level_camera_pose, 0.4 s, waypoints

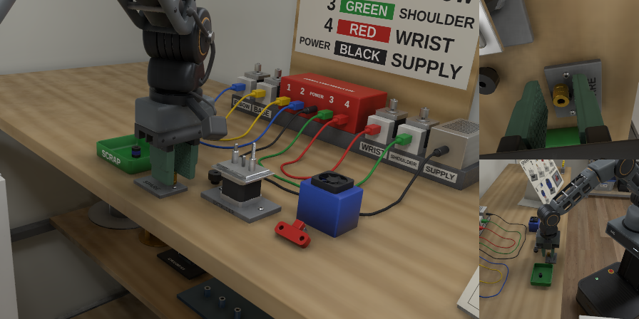R -72 286 685, 0 100 1, -71 1 -70, 27. Camera 1193, 3 36 93, 100 -7 0
R482572421500600501429501430027

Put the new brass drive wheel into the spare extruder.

R482572421500600501429501430000
